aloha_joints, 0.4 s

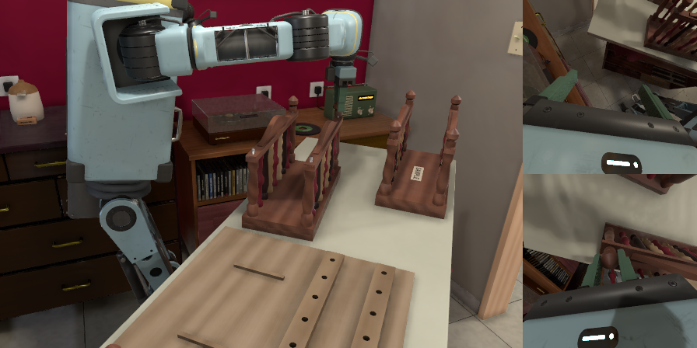R joints 104 17 -99 65 -83 86 -118, 564 -114 234, 0 -1 -100, -24 -97 1, 28. L joints 127 104 -110 136 96 -60 -7, 339 350 296, 49 -42 -76, -64 -77 0, 110. Torso joints 512. Base. Camera -118 -1178 585, 35 84 -42, 93 -37 2
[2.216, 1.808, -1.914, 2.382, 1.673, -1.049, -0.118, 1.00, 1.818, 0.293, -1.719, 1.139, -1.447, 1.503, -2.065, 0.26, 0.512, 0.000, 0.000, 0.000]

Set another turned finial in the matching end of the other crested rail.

[2.216, 1.807, -1.914, 2.381, 1.673, -1.048, -0.117, 1.00, 1.810, 0.290, -1.718, 1.135, -1.454, 1.502, -2.157, 0.00, 0.512, 0.000, 0.000, 0.000]
